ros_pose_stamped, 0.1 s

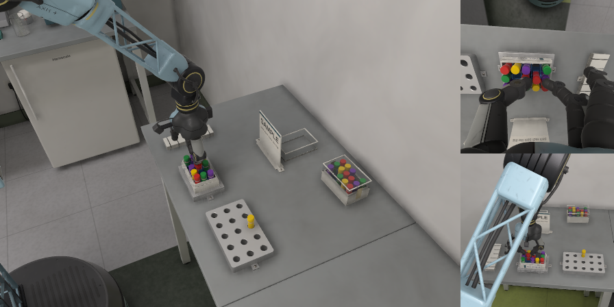R 660 -178 99, 1 6 -100, 12 99 6, 19, tips 0 -23 175, 30 97 175, 0 20 178, -30 102 174. Base. Camera 349 -1009 910, 34 65 -68, 86 -50 -5
pose: {position: {x: 0.6597, y: -0.1783, z: 0.0991}, orientation: {x: 0.060, y: 0.998, z: 0.028, w: 0.004}}
gripper: {position: 0.0191}
thumb: {thumb_x: 0.0000, thumb_y: -0.0227, thumb_z: 0.1755}
index: {index_x: 0.0303, index_y: 0.0966, index_z: 0.1753}
middle: {middle_x: 0.0000, middle_y: 0.0197, middle_z: 0.1781}
ring: {ring_x: -0.0303, ring_y: 0.1022, ring_z: 0.1737}
base: {forward: 0.0000, left: 0.0000, turn_left: 0.000}

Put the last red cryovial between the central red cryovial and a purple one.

pose: {position: {x: 0.6595, y: -0.1782, z: 0.0988}, orientation: {x: 0.060, y: 0.998, z: 0.029, w: 0.004}}
gripper: {position: 0.0299}
thumb: {thumb_x: 0.0000, thumb_y: -0.0293, thumb_z: 0.1755}
index: {index_x: 0.0303, index_y: 0.1171, index_z: 0.1635}
middle: {middle_x: 0.0000, middle_y: 0.0244, middle_z: 0.1782}
ring: {ring_x: -0.0303, ring_y: 0.1159, ring_z: 0.1641}
